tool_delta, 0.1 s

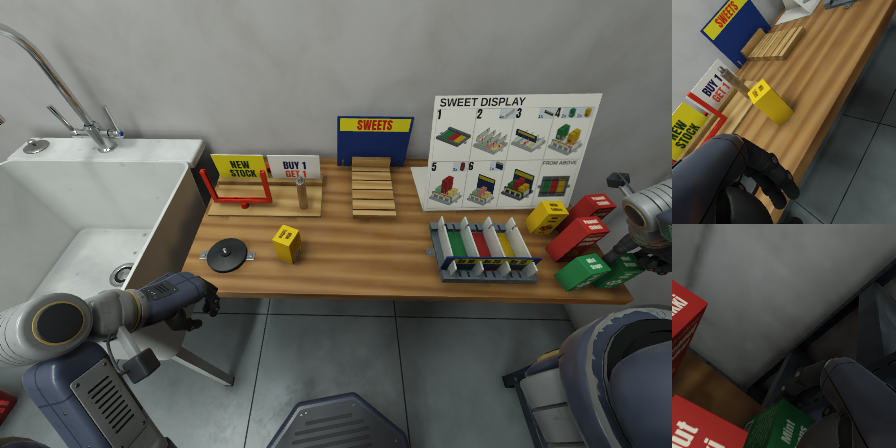R 634 542 321, 0 100 0, 100 0 3, 48, tips 15 14 124, 24 77 125, 7 77 125, -10 40 66, -21 39 60. L -246 512 189, 0 100 1, -51 0 -86, 14, tips 15 -32 124, 24 -61 126, 7 -60 125, -10 -40 66, -22 -40 59. Base. Camera 614, 0 78 62, 100 0 0

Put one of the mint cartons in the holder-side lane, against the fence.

R500500500500500500485t500506500i500498500m500499500r500500499l500500499 L500500500r500500500l500500500 B500500500
